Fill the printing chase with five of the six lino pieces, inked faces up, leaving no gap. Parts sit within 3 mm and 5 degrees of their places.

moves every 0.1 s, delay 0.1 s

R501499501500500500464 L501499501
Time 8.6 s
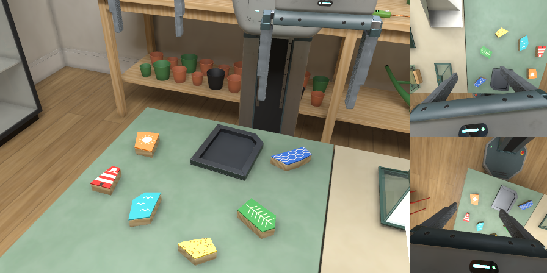C536 R467571441500600500598500480128e402542478 L539577375500600500402500520128e617531398

R501502498500502500500e500499500 L506499499500499500500e504496501
R502506493500504500500e500496501 L513499497500498500500e511490502
R502516483500510500500e500491501 L528499491500495500500e525481505
R503528471500517500500e501488500 L545499484500491500500e539481507
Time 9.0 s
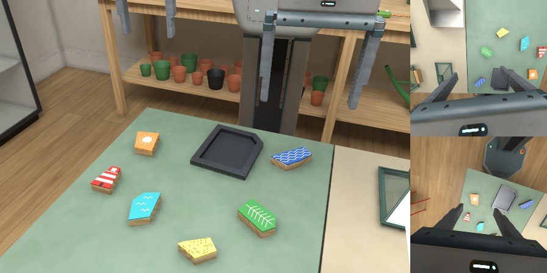C536 R467573439500600501598500478092e401541479 L540577374500600500402500519128e619530398

R503539459500524500500e503486496 L563499476500487501500e549487508
R502548451499528500500e507492488 L575499472500485501500e556496510
R502552445499531501500e511503480 L579499470500484500500
R502555443499533501500 L578499471500484500500
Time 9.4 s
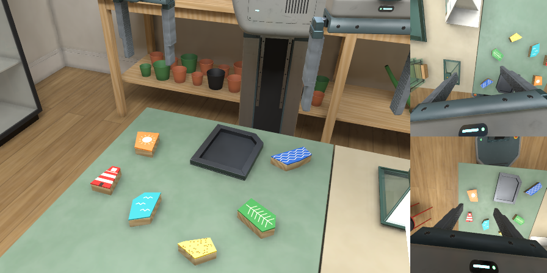C536 R467584427500600502589501455092e402537478 L558577367500600500400500506128e632525401

R502556442499533500500 L566499475500486500500
R502557442498533500500 L551499482500490500500
R501557442498533500500 L532499489500494499500
R501557443498533501500 L517499495
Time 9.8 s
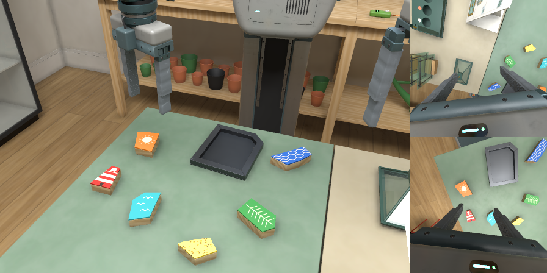C536 R468601410500600502569501427092e407542469 L578577359499600500400499492128e647527404

R501557443499534501500
R502557443499534501500
R502555444499533500500
R503552447498531500500
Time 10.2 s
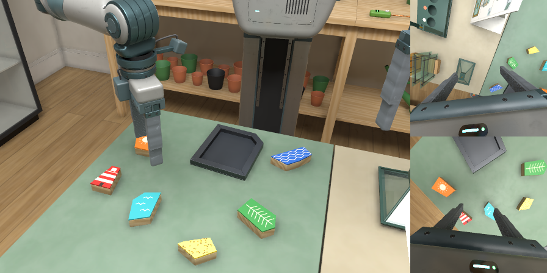C536 R468619392500600502539502408092e414551459 L580577358500600500400500491128e649527405

R502544456498526500500
R502533467498519500500
R501521479498512501500
hold
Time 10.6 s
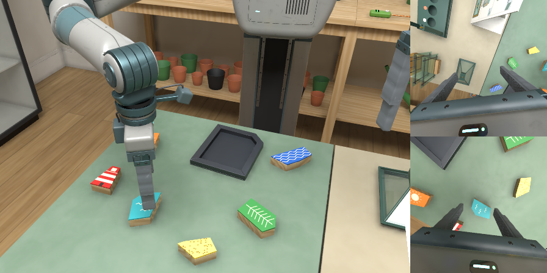C536 R469632379500600501514501401092e423559451 L581577358500600500400501491128e649527405

R501504496499503500500
hold
hold
hold
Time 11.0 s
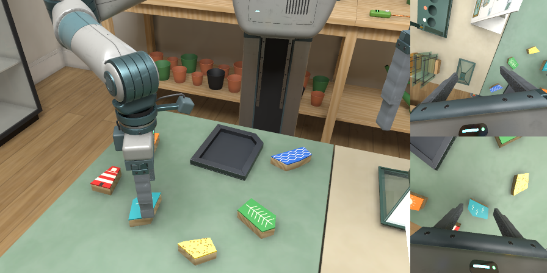C536 R469634377500600501510501400092e425560450 L581577358500600500400500491128e649527405

hold
R500499501
R500498501 L501498502
R500498502 L501498503
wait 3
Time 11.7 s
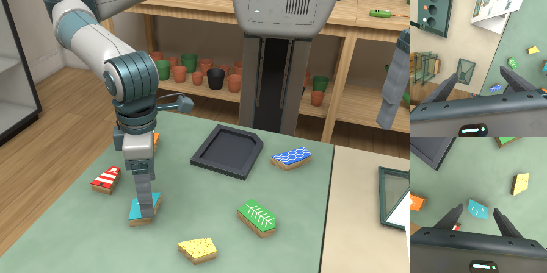C536 R469634377500600501510501400092e425560450 L581577358500600500400500491128e650527405

hold
R500504501
R500509501
R500515501
R500518501
R500516501
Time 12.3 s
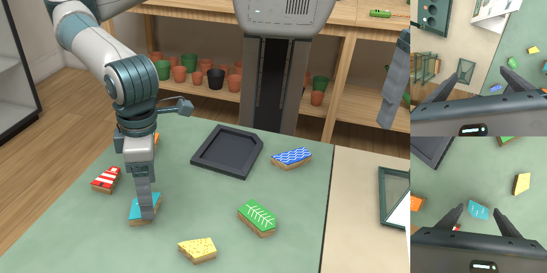C536 R469636377500600501510501400092e425561450 L581577358500600500400500491128e650527405

R500512501
R501507501
R501503501500500500475
hold
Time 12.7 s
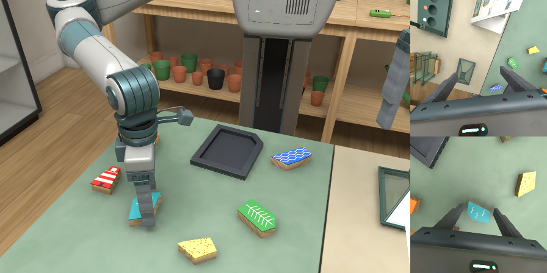C536 R469641377500600501510501400092e425564450 L581577358500600500400500491128e650527405

hold
R500499501
R500498501
R500490501
R501481502499501500500
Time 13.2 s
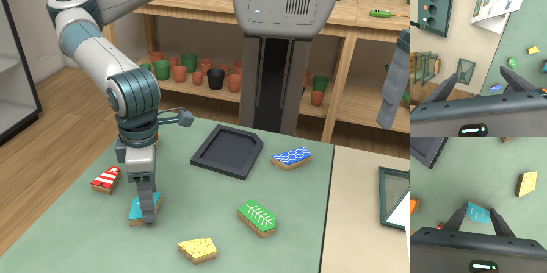C536 R469641377500600501510501400069e425564450 L581577358500600500400500491128e650527405

R504471505499505501500e499485498
R509468511500510501500e498483499
R519470521500521500500e497485500
R529476531500531500500
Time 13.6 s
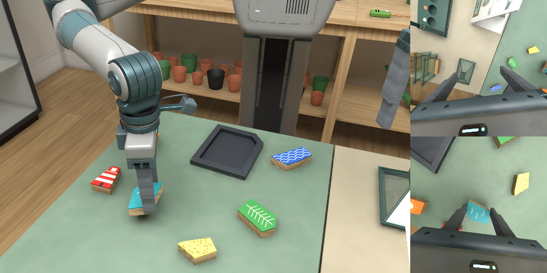C536 R470633378499600500504500400069e424560450 L581577358500600500400500491128e650527405

R538484540500541500500 L500499501
R543491546500547500500
R546496550501550500500
R547499551501552499500
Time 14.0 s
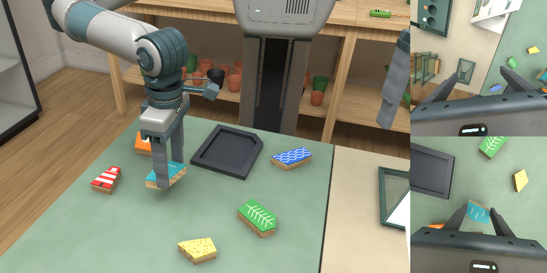C536 R481629390499600500463499407069e423558451 L581577358500600500400500491128e650527405

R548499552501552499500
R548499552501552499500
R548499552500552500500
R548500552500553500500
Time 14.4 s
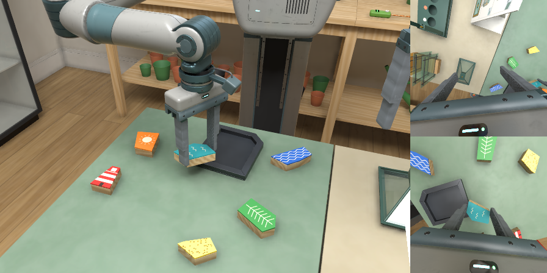C536 R496629405499600500420500440069e424561451 L581577358500600500400500491128e650527405

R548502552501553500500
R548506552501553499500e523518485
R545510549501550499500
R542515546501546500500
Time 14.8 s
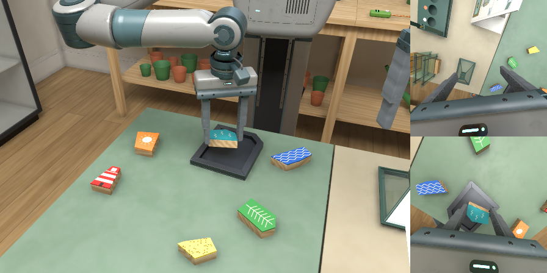C536 R510630420499600500400499491067e429566447 L581577358500600500400500491128e650527405

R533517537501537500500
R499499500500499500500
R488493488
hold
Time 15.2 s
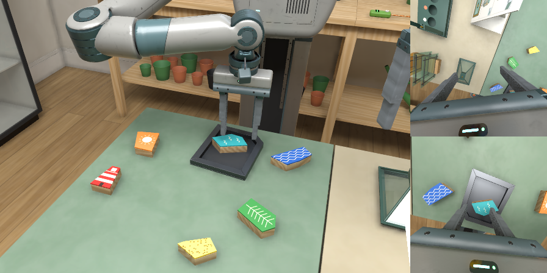C536 R518633429499600500402499520067e436572443 L581577358500600500400500491128e650527405

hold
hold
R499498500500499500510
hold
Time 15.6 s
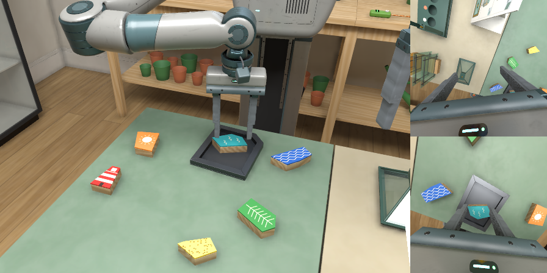C536 R515631425500600500400500509067e433569445 L581577358500600500400500491128e650527405

R500499501500499500515
R500501503500490500500
R500502506500477500500
R499503508499464500500
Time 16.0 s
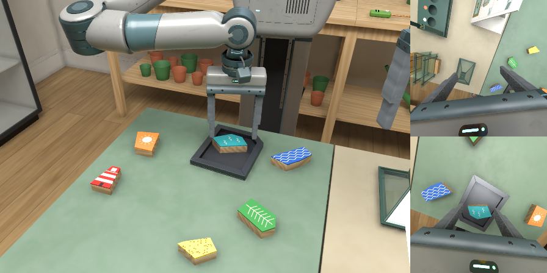C536 R515631426500600500400500505092e433569445 L581577358500600500400500491128e650527405

R499504510499458500500
R499503508500464500500
R499502506500477500500
hold
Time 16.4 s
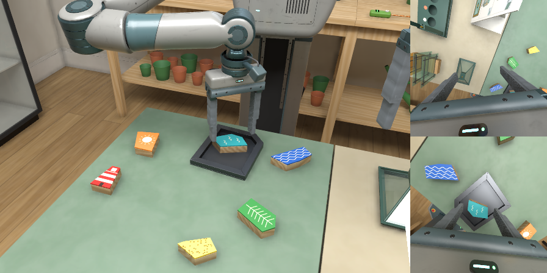C536 R515633428499600500406499466092e432568445 L581577358500600500400500491128e650526405

hold
R500499501
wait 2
R501503501
R501508502501501501500
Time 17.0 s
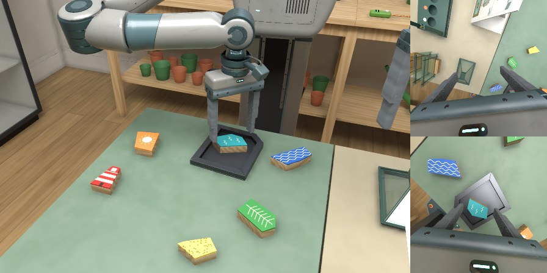C536 R514633428500600500408500460092e432568446 L581577358500600500400500491128e650526405

R501515502502501502500
R501519502
R500519502
R500515501
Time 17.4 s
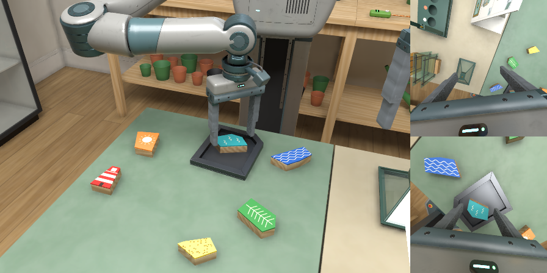C536 R515636428498600501408499461092e433570445 L581577358500600500400500491128e650526405

R500510501
R500505501500500500475
hold
R500500501
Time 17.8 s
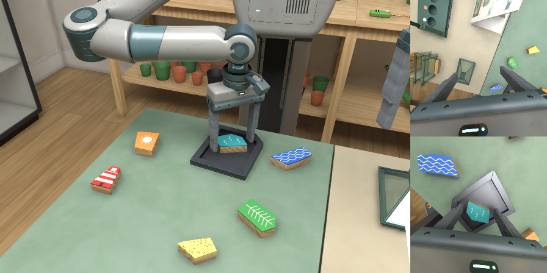C536 R515640428498600502408499461090e434573446 L581577358500600500400500491128e650526405

hold
R500499501
R500495501
R500489501
R501482501499504500500
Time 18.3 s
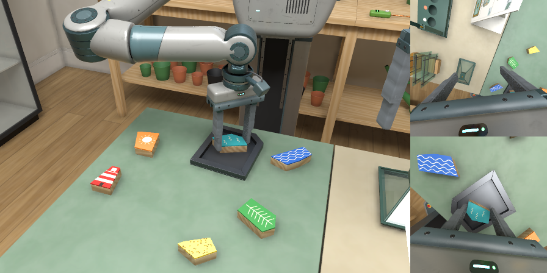C536 R515640428498600502408499461069e434573446 L581577358500600500400500491128e650527405

R503478502499509500500e502487495
R506480504499520500500e503491495
R510485506499533500500e506496494
R513493509499543499500
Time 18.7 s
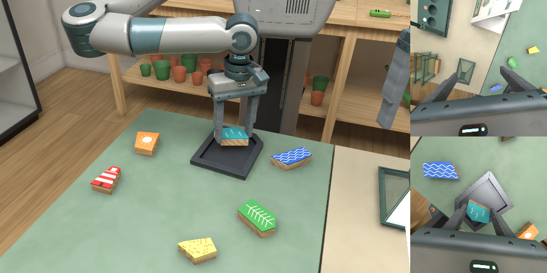C536 R516634429498600501404498472069e434570444 L581577358500600500400500491128e650526405

R514500509499548499500
R512505509499543499500
R509507507499534500500
R506505505499522500500
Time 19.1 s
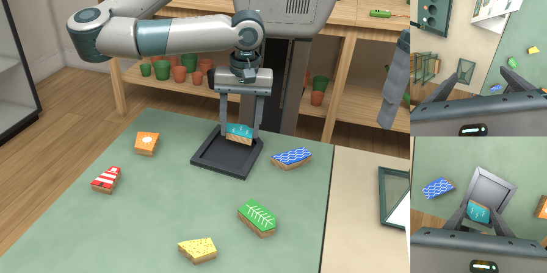C536 R520634431499600501402499519069e436572443 L581577358500600500400500491128e650526405

R504503503
hold
hold
hold
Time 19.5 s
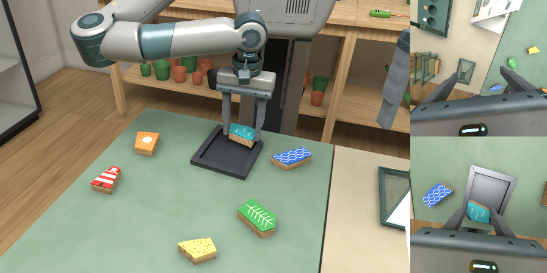C536 R521636432499600500405499532069e438575443 L581577358500600500400500491128e650526405

hold
hold
hold
R499499501
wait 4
R500500501500501500500
R500502501500502500500
R500504501
R500506501
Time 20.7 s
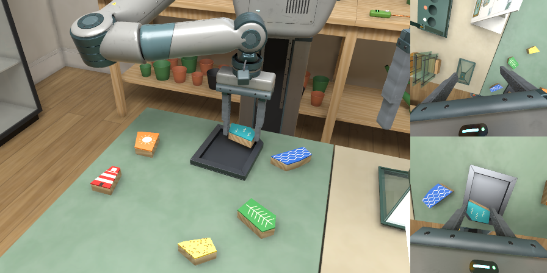C536 R521636432499600500406499533069e438575443 L581577358500600500400500491128e650526405

R501506501
R502506502
R503506502
R502506503
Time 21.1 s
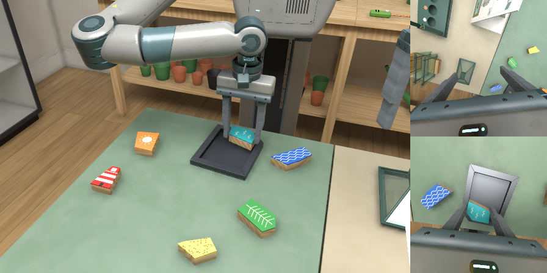C536 R521638432499600500406499534069e438577444 L581577358500600500400500491128e650526405

R502505502
R501504502
hold
R500501501
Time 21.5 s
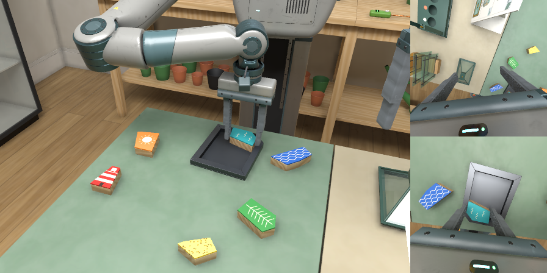C536 R522640432499600500406499534069e439578444 L581577358500600500400500491128e650526405

hold
R500500501
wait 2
R500500501500500500509
hold
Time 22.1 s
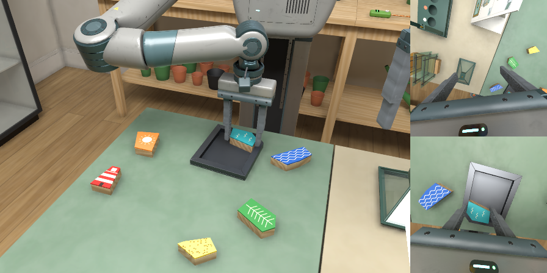C536 R522640432499600500406499534069e439578444 L581577358500600500400500491128e650526405

hold
R500499501
R500497501
R500490501
R501482500500502500500
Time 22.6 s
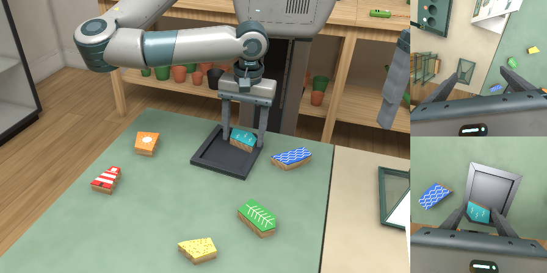C536 R522640432499600500406499534078e439578444 L581577358500600500400500491128e650526405

R507476496500507500500
R517475489500515500485
R533479478500529500500
R547486468500542500500
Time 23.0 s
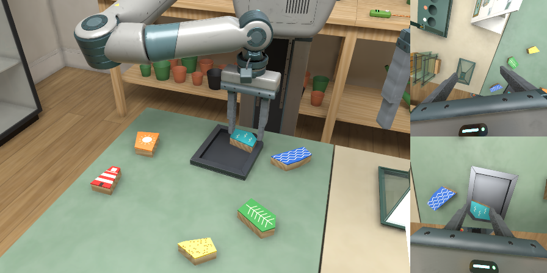C536 R525634430499600500409499542063e441575442 L581577358500600500400500491128e650526405

R556495461500551500500e557506473
R557502461499552500500e559508476
R547506468499544500500
R534506478499532500500
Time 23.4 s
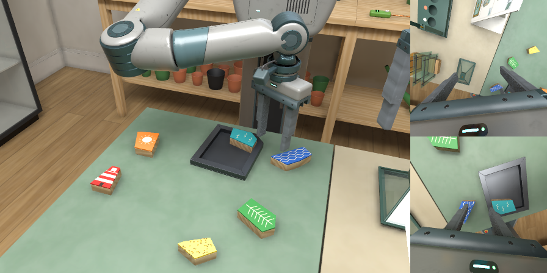C536 R541632419499600501441499581063e456576433 L581577358500600500400500491128e650526405

R519504488
hold
R503501499499503499500
R500500500
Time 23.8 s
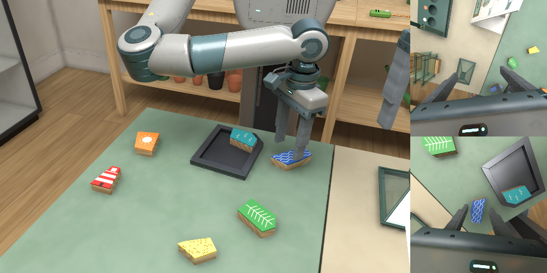C536 R547634415499600501459499591063e466578431 L581577358500600500400500491128e650526405

hold
hold
R499504500
R499510500
R498515500500501500500
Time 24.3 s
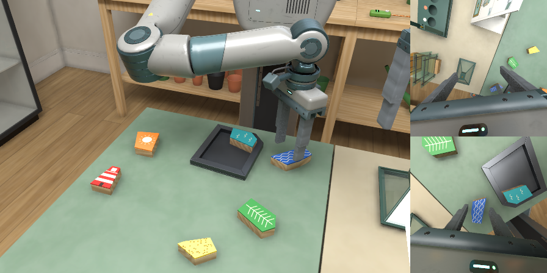C536 R548634414500600500460500592063e465578431 L581577358500600500400500491128e650526405

R499518500
R499516500
R499512501
R499507501
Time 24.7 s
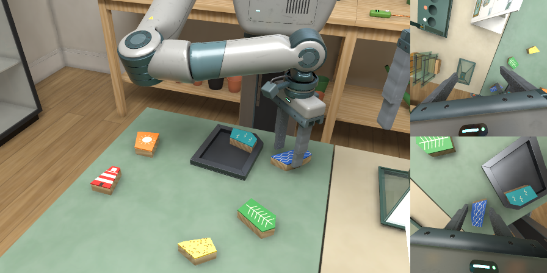C536 R547639414500600500461499592063e465581432 L581577358500600500400500491128e650526405

R499503501499500500471
hold
hold
R499499501500500500500
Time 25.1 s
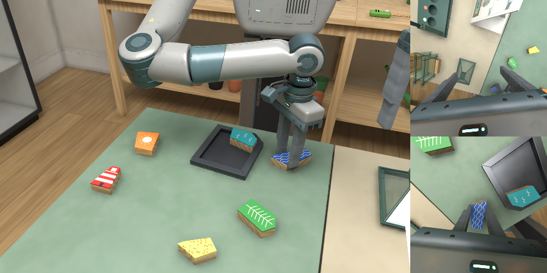C536 R547641414499600500461500592040e465582432 L581577358500600500400500491128e650526405

R499498501
R500490501500500500491
R499481502500499500500
R493472505500496500500
